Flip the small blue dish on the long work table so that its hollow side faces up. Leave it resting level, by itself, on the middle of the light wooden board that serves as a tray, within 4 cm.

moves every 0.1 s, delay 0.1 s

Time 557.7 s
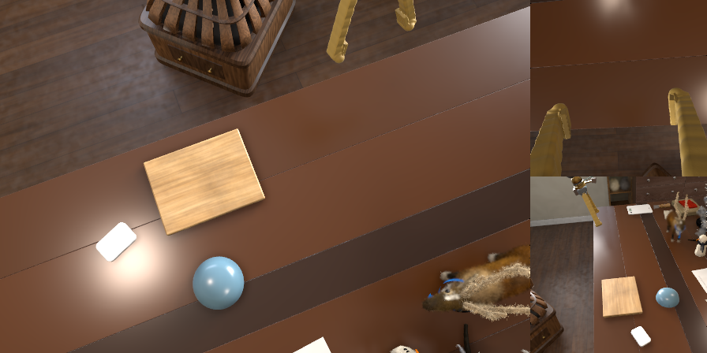C576 R550678366516595473410503456140

hold
R496500495499500500500
R490502488497501499500
R482505477494502499500
R474507466490503498500
R469509459489503498500
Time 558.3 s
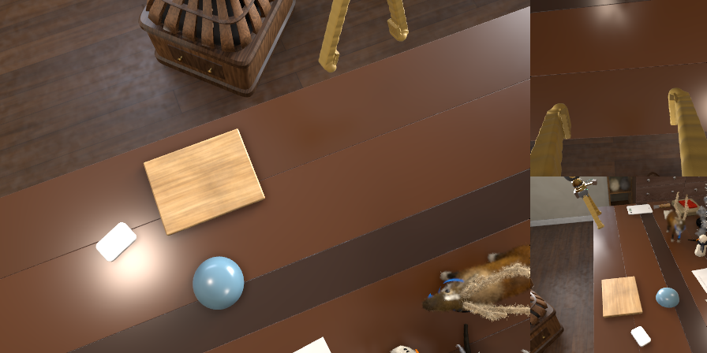C576 R543680356518592465409502458140

R467510457489503498500
R466512457489503498500
R466512457488503498500
R467514457489503499500
R467514457489503499500
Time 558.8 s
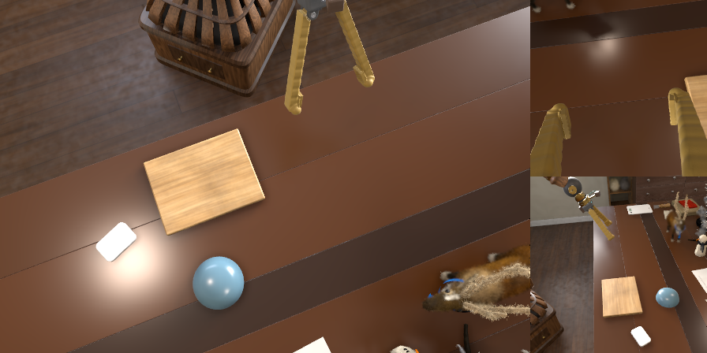C576 R526687334519583448407498462140

R467514457489502498500
R466514457490502498500
R465514457490502498500
R465514456490501497500
R463513456490501497500
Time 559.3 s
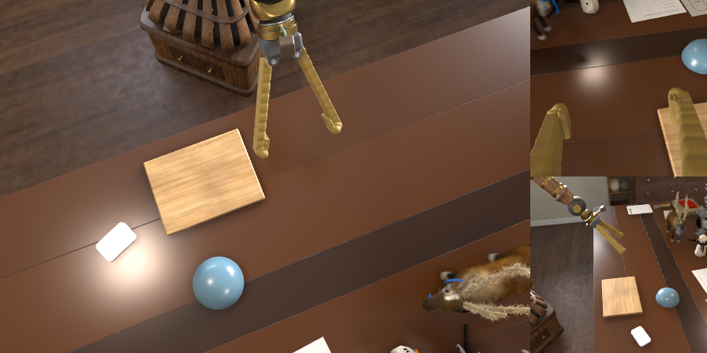C576 R511694314521574436406496466140

R464514456490501497500
R465515456490501497500
R466516457490500496500
R467516458490500496500
R468516459490500496500
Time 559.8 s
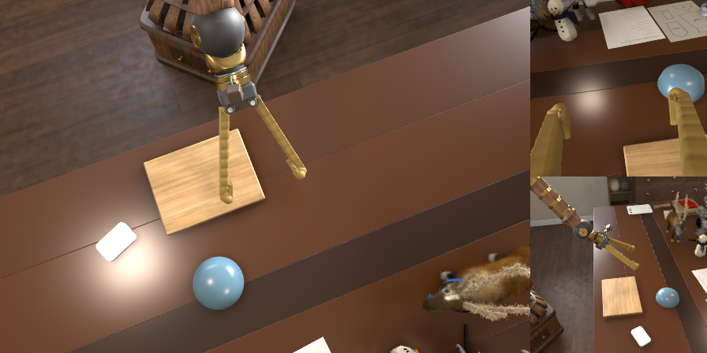C576 R492704288526559424406497466140

R468516459490500496500
R468517459490500496500
R468517458489500496500
R469517459489499495500
R470517461490499495500
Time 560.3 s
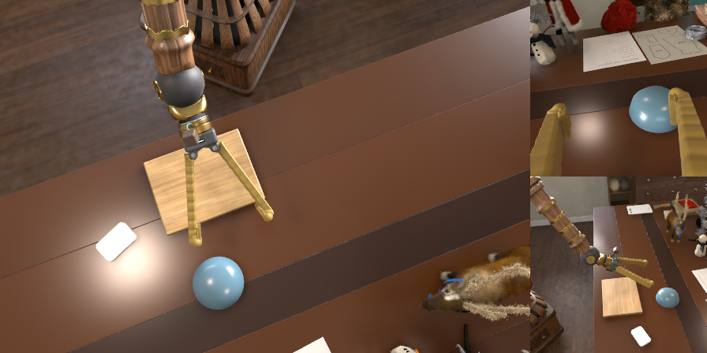C576 R475713266531543416406499465140

R472516465490499495500
R478512472491499496500
R486508482494499498500
R492504491497500499500
R497500496
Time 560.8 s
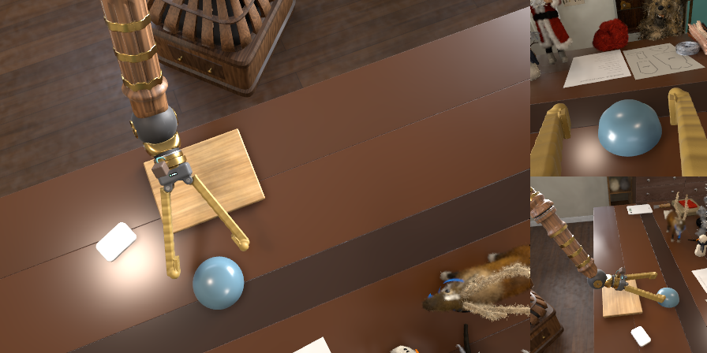C576 R465719253536532412407500463140

hold
hold
R501501500
R502504494499500500500
R503508488498500499500
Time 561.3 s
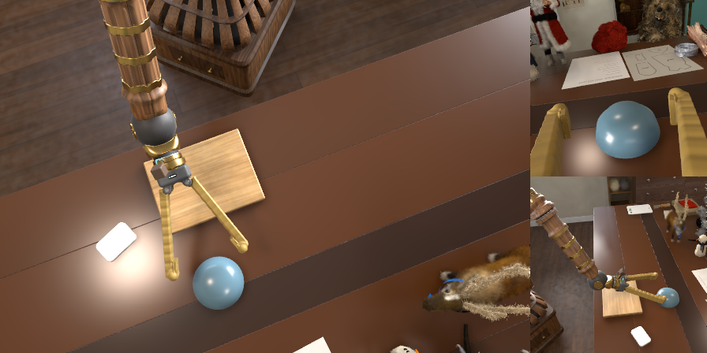C576 R465719252535531412407500463140

R503514484497500499500
R503519482497500499500
R503523484
R503523487498500499500
R502521491
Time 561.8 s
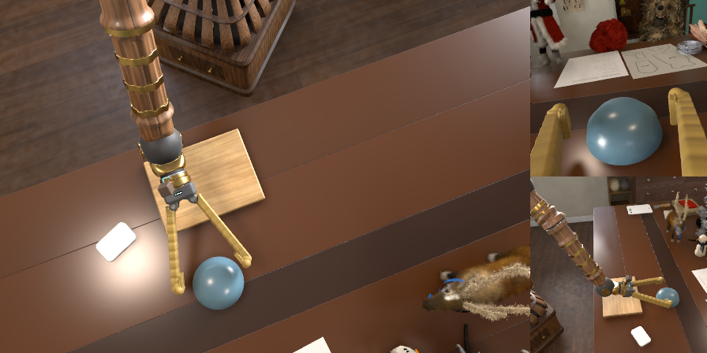C576 R467730244536527411407500462140

R500517495499501500460
R500511497499501500460
R500507499499500500460
hold
hold
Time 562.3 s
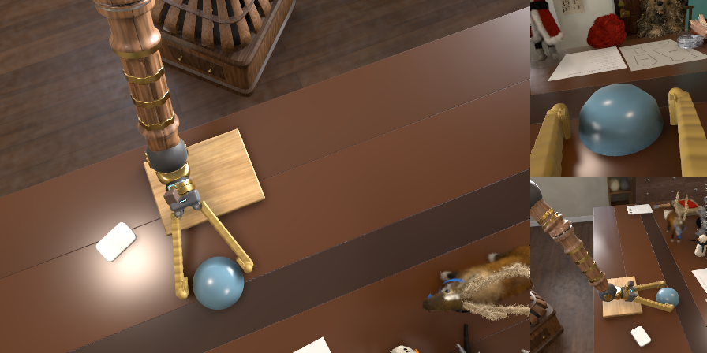C576 R467736242536526410407500463139

R500500500501500500460
R500500500500500500465
R500499500500500500500
hold
hold
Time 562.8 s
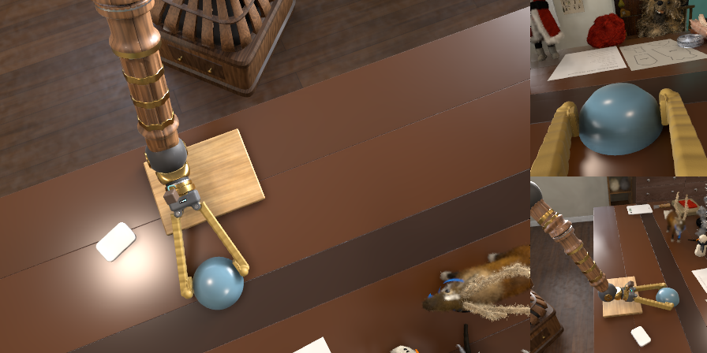C576 R467736242536526410407500463116

hold
R500495500
R500489500
R500481501
R500474502
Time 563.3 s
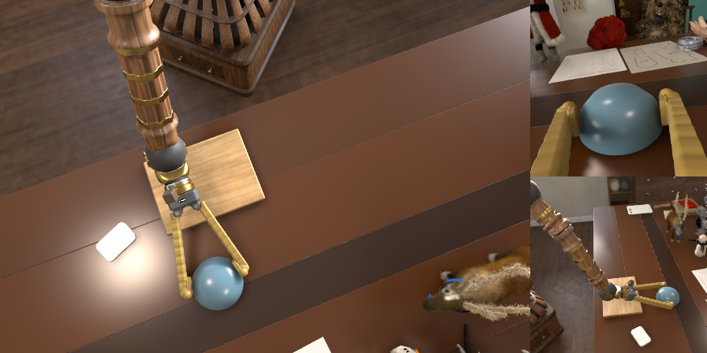C576 R467733242536526410407500463116

R500468504502501496500
R499467507504503491500
R498468512507505484500
R498470516510507476500
R497475519513510468500
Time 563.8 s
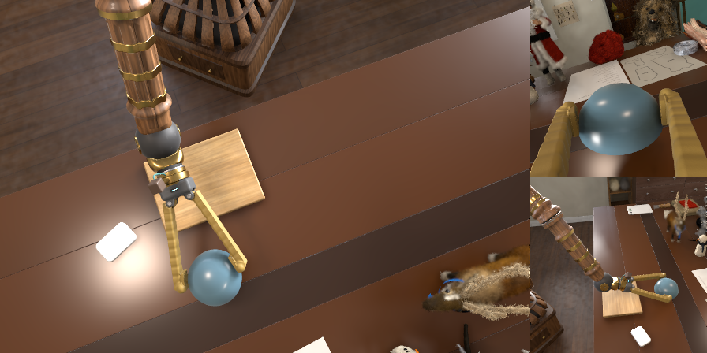C576 R467717246536526410407519469116

R497482522516512463500
R497490524517512460500
R497496526517513459500
R497500526517513459500
R497499525517513459500
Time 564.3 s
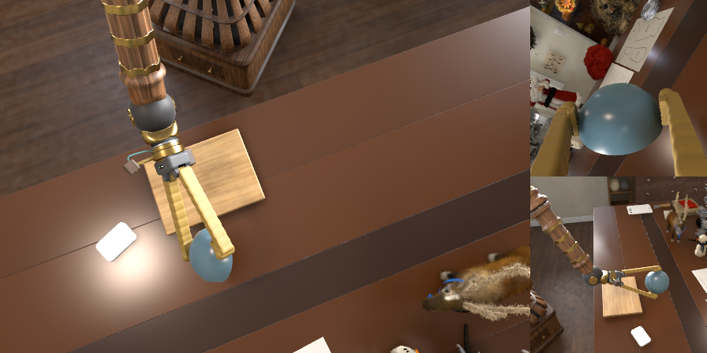C576 R465711259535528411441581503116

R497499525517514459500
R497500526517514459500
R497499526517514459500
R497500526517514460500
R497501526517514460500
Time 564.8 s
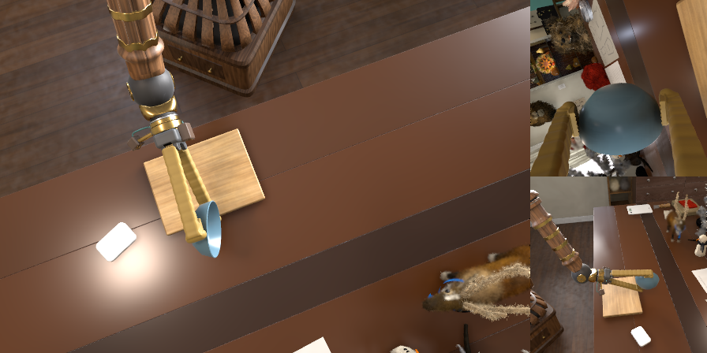C576 R463711274534531411524588540116

R497501525516515459500
R497505525516515459500
R497511525516515460500
R497514523515514462500
R497515521514512466500
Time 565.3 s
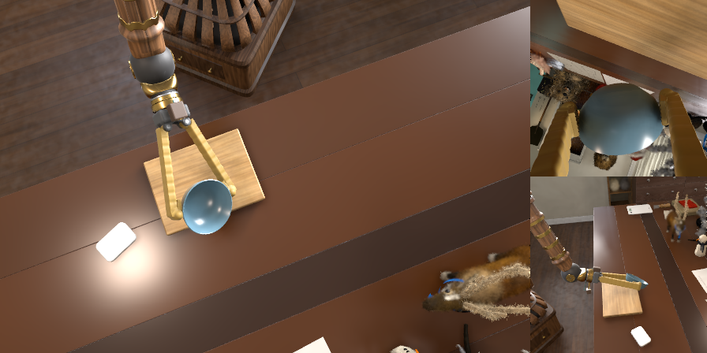C576 R461714286533533411581539544116

R497517518511510474500
R498515513508507481500
R499512509504504490500
R499508505502501496500
R500503502
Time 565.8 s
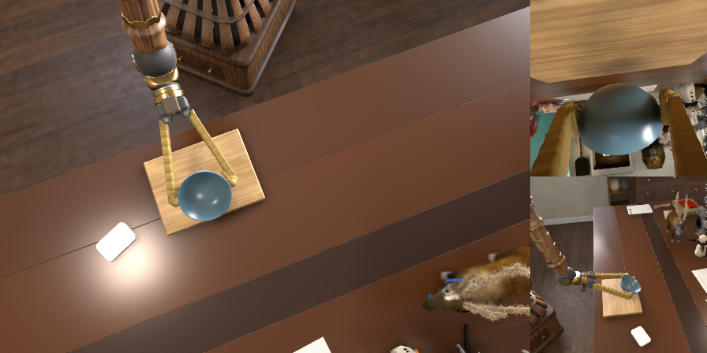C576 R460722293533534412594501535115

R500500501
hold
hold
R499504504
R497509508
R496510510
